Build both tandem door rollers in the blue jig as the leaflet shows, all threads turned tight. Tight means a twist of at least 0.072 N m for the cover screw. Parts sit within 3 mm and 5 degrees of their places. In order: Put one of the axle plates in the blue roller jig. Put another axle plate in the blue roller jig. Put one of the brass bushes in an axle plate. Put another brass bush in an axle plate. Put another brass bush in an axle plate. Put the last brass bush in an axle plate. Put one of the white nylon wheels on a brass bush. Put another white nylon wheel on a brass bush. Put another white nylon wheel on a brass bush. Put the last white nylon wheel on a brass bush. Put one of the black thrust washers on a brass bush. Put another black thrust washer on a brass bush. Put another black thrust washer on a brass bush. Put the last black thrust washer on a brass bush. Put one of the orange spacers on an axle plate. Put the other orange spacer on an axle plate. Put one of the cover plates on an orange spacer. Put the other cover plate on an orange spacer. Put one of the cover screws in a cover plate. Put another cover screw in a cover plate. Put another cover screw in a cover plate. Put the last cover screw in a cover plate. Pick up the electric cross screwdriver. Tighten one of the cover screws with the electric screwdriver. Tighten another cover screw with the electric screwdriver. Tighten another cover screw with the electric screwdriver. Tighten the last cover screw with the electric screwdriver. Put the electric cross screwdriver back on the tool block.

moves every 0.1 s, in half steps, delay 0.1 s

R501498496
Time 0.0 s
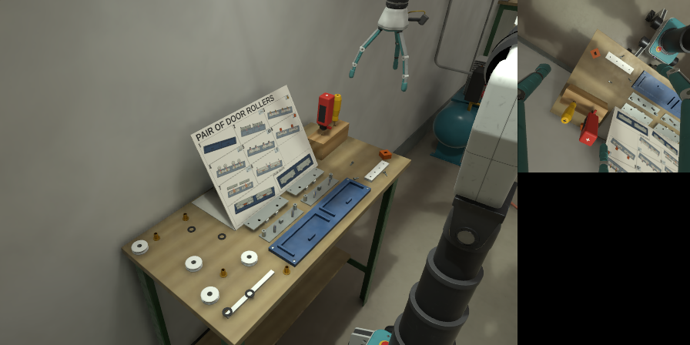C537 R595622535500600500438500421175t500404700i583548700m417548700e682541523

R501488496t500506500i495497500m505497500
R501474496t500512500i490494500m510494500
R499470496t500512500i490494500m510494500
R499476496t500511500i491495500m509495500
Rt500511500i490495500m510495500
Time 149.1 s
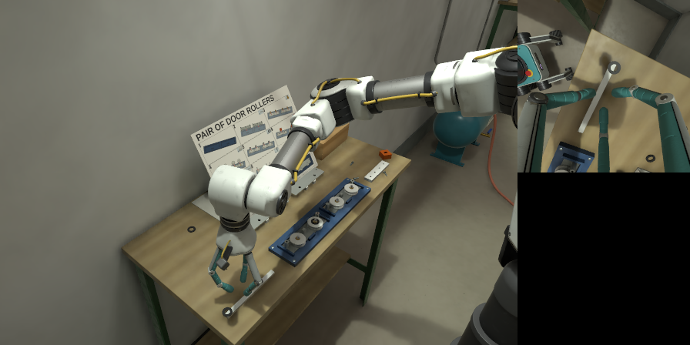C537 R484688389501600500429500570029t500479699i518510699m482510699e543606458

R478522469
hold
R499504494
hold
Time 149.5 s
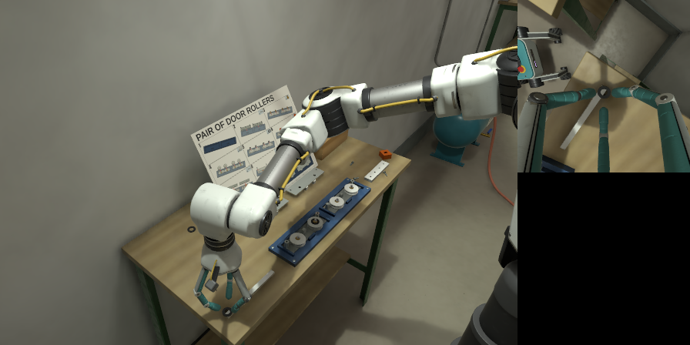C537 R478692382500600500421500562029t500479699i518510699m482510699e539607450

hold
hold
R500514498
R498528500
R500534498
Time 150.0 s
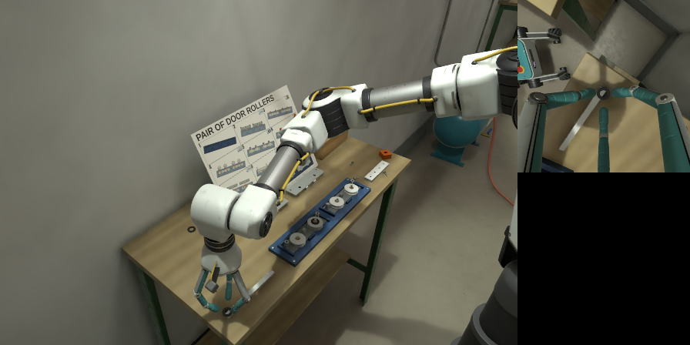C537 R478692382500600500421500562029t500479699i518510699m482510699e539608450

R500528498
R502518498
hold
hold
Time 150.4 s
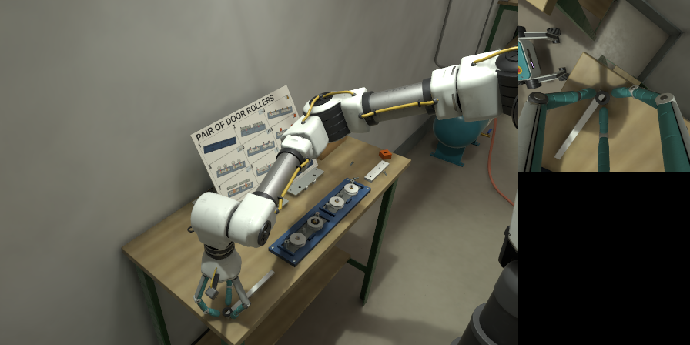C537 R478697382500600500421500562029t500479699i518510699m482510699e539610449

hold
hold
Rt500502500i498499500m501499500
Rt500504500i496498500m503498500
Rt500504500i496498500
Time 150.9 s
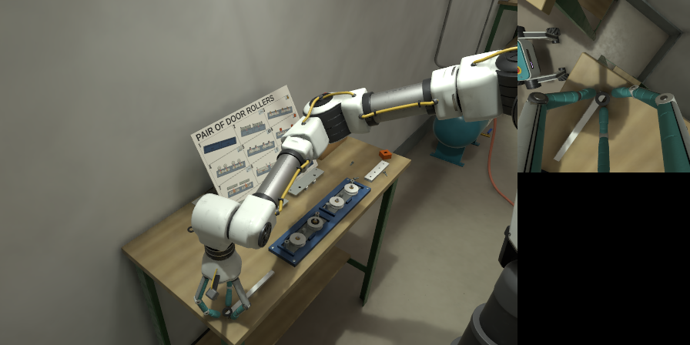C537 R478698382500600500421500562028t500480699i518510699m483510699e539610449

Rt500504500i496498500m503498500
Rt500504500i496498500m503498500
Rt500501500i499499500m501500500
Rt500504498i494497497m506497498
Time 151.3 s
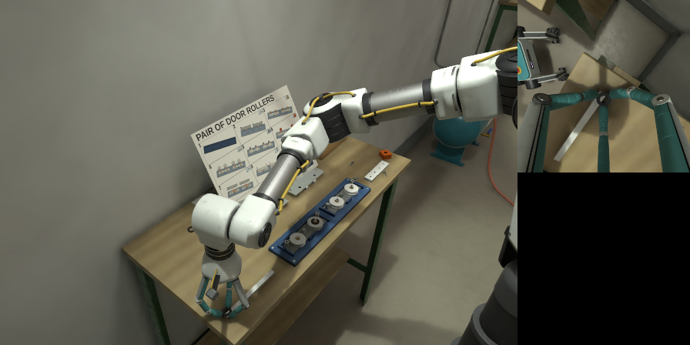C537 R478698382500600500421500562020t500484700i514508700m485508699e539610449

Rt500506497i491495496m509495496
Rt500506498m508495497
Rt500506499i494496498
Rt500502500i499499500m502499500
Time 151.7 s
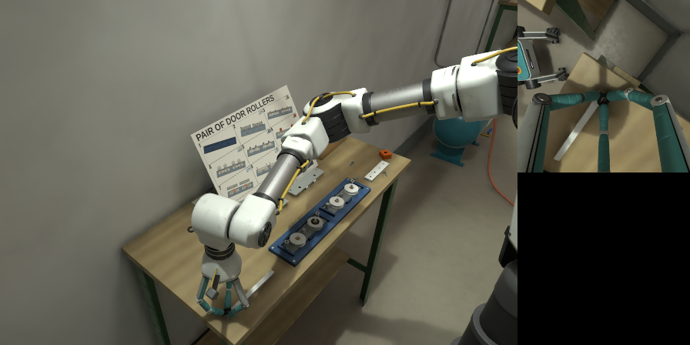C537 R478698382500600500421500562011t500487698i509506697m489506698e539610449

Rt500501500i499499500m501499500
Rt500502500i498498500m501498500
Rt500503499i497498499m502498499
hold
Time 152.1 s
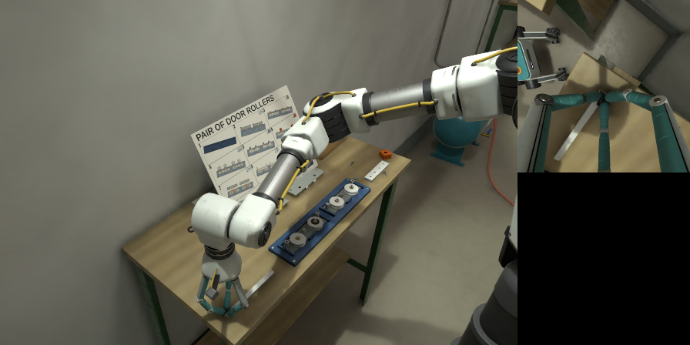C537 R478697382500600500421500562007t500489698i507505697m492506697e539610449

hold
R506480503t500502500i499498500m501498500
R512460512
R535452539t500501500i500499500m499500501
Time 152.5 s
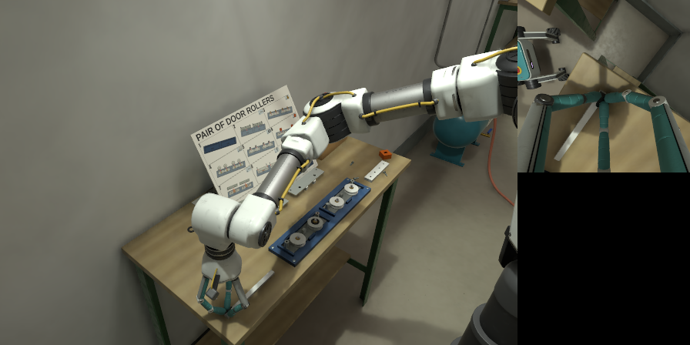C537 R478697382500600500421500562005t500489698i506505697m493504696e539610449

R561458567t500502500i498499500m501499500e542476587
R584468593e561474610
R594474605
R599478609t500502500i498498500
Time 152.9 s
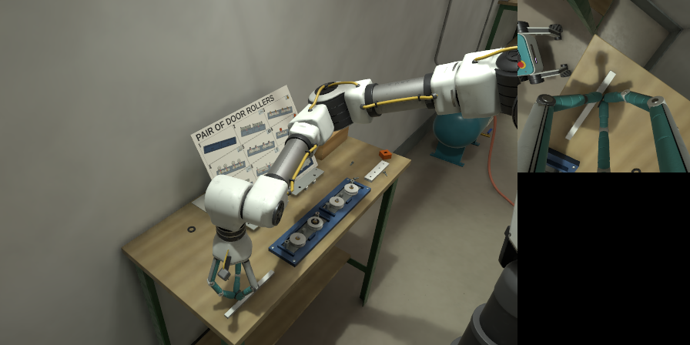C537 R485691390499600500421499562003t500491698i505504697m494504697e544607460

R599480609
R601480612i499499500m501499501
R601480612
R599480611t500502499i498498499
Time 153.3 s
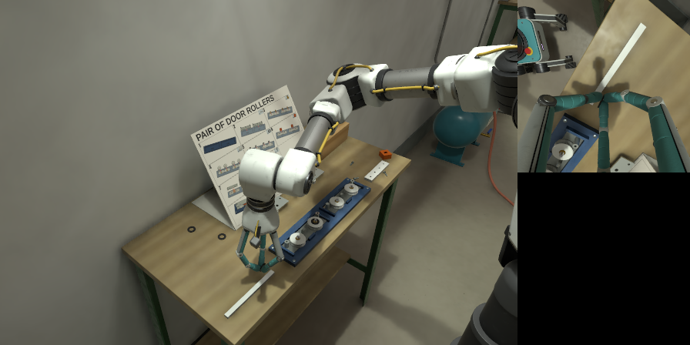C537 R500688408499600500421499562002t500491699i505504698m493504697e558603478

R599482611t500503499m502499499
R599484611
R601488612t500502500
R601492612
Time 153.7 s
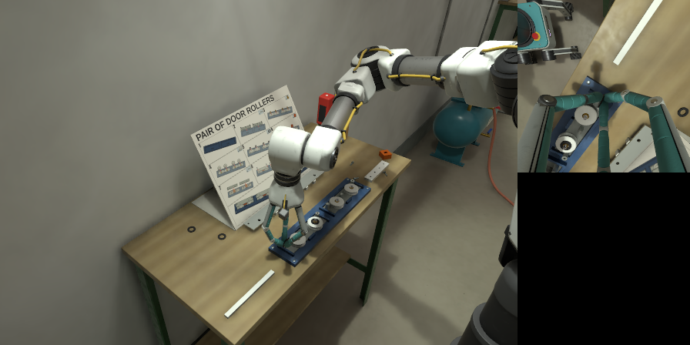C537 R515686425499600500421499562001t500492698i505504698m494504698e576597492

R601494612
R601496612500500498500t500503499i497498499
R601496612
R601496612
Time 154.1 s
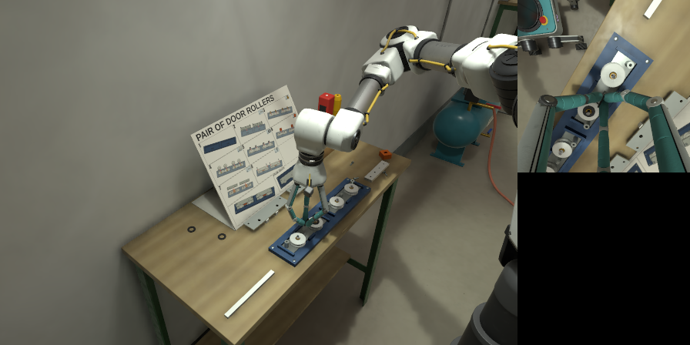C537 R530685443500600500421500562002t500492699i505504698m494504698e596587502

R601496612
R597496609
R591498600
R571508579e583444500
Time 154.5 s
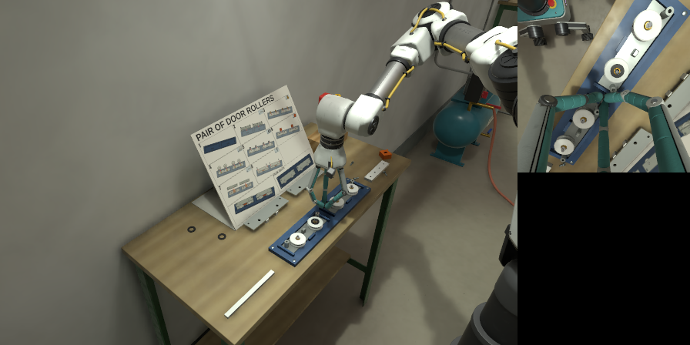C537 R546685461500600500421500562001t500492699i505504698m494504698e616574505

R549518554e551468497
R526518528
R514512512
hold
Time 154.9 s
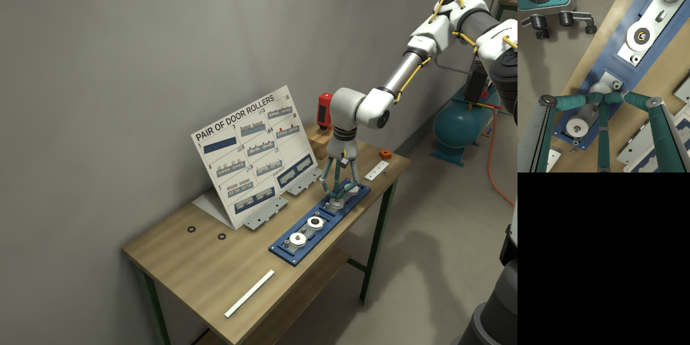C537 R555687471500600500421500562001t500492699i505504698m494504698e626567505

hold
hold
hold
R503504496
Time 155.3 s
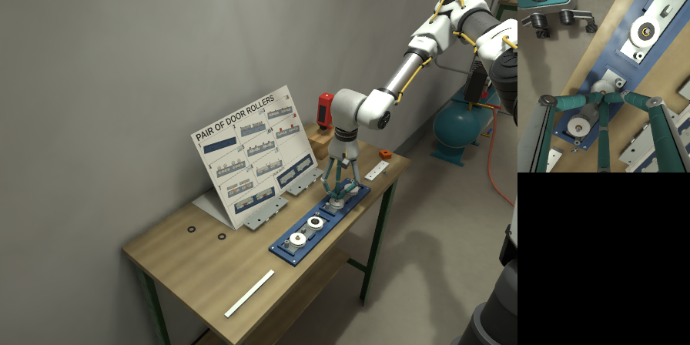C537 R555688472500600500421500562001t500492699i505504698m494504698e626567505

R503508496
R503510496
R502510498
hold
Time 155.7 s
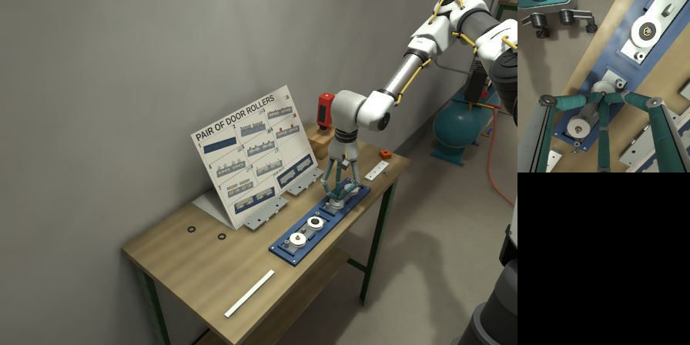C537 R556689472500600500421500562001t500492699i505504698m494504698e626567505

hold
Ri498495499m502498500
Rt500503499i498496499m503498499
hold
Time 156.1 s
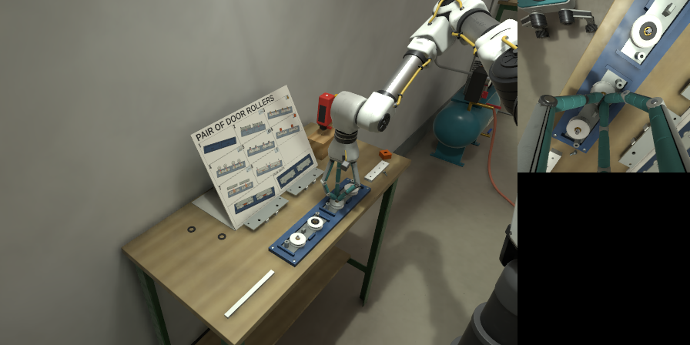C537 R556689472500600500421500562001t500492698i504505698m494504698e626568505

hold
R500498498
hold
hold
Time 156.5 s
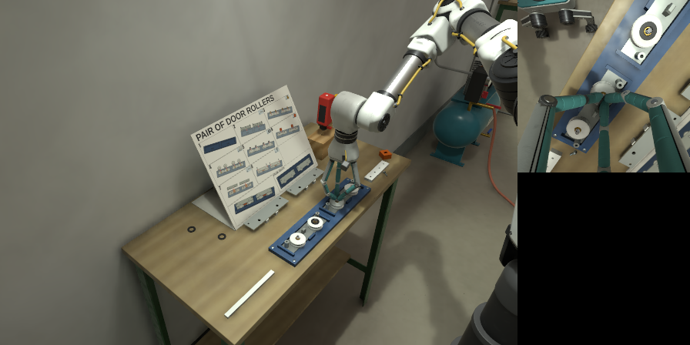C537 R556689472500600500421500562001t500493698i505505698m495504698e626568505

hold
R502498498
hold
hold
